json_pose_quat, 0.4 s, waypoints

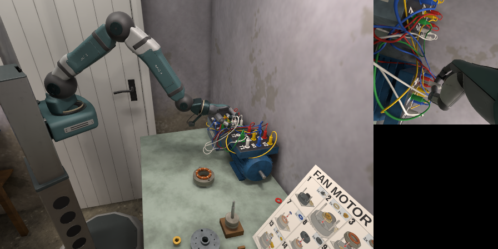R 554 -501 209, 13 -89 -44, 99 8 12, 0, tips 18 36 106, 19 57 107, 7 45 62. Base. Camera -112 -967 657, 56 67 -49, 75 -66 -3
{"arm": {"position": [0.554, -0.501, 0.209], "rotation": [0.421, 0.598, 0.603, -0.318], "gripper": 0.000, "thumb": [0.018, 0.036, 0.106], "index": [0.019, 0.057, 0.107], "middle": [0.007, 0.045, 0.062]}, "base": [0.000, 0.000, 0.000]}

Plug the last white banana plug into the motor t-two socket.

{"arm": {"position": [0.561, -0.522, 0.210], "rotation": [0.432, 0.577, 0.602, -0.344], "thumb": [0.018, 0.047, 0.100], "index": [0.020, 0.047, 0.102], "middle": [0.007, 0.045, 0.063]}}
